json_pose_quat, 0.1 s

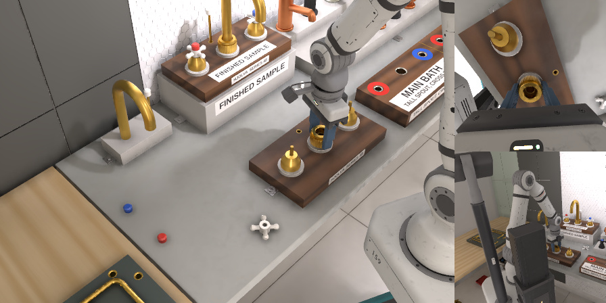R 151 -336 57, 1 0 -100, 7 -100 0, 46. Base. Camera 620 414 894, -22 -67 -71, -94 34 -3
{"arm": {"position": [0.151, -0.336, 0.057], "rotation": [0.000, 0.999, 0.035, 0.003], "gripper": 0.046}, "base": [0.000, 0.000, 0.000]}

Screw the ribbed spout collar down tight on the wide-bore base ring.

{"arm": {"position": [0.149, -0.337, 0.058], "rotation": [-0.004, 0.974, -0.224, 0.000], "gripper": 0.036}}
